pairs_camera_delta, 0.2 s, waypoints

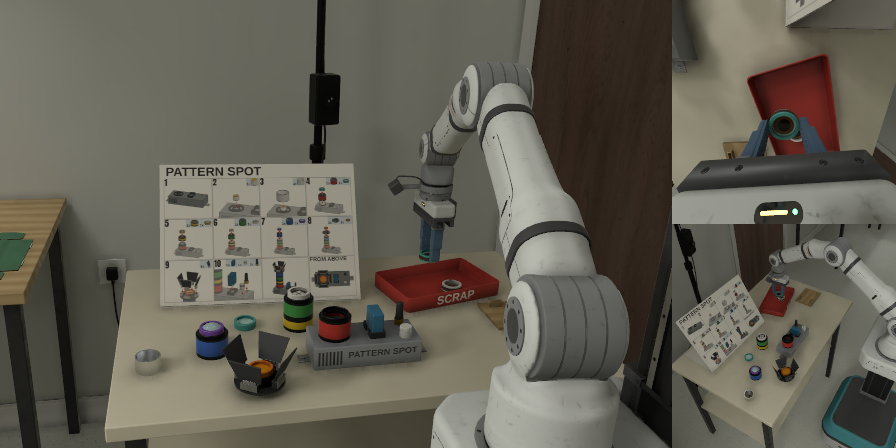R 200 58 1488, -4 94 34, -26 -34 90, 43. Base. Camera 666, 4 -94 -34

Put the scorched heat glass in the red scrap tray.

position x=+12 y=+19 z=+26 rotation rx=+0.4 ry=-8.8 rz=-3.4 grip=-2
